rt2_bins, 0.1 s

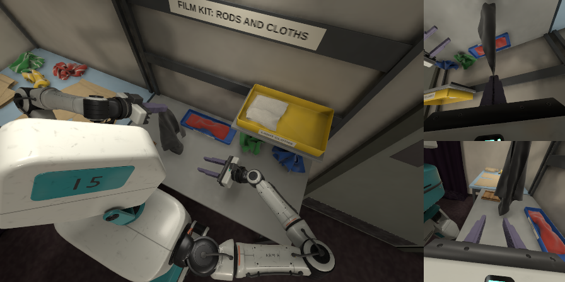R 369 -71 142, 2 91 -42, 100 -3 0, 49. L 431 127 383, 71 -21 -67, 28 96 1, 2. Base. Camera 77 -259 973, 44 22 -87, 43 -90 -1

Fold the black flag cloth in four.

0 128 138 130 128 128 128 157 127 129 128 128 128 124 255 128 128 128
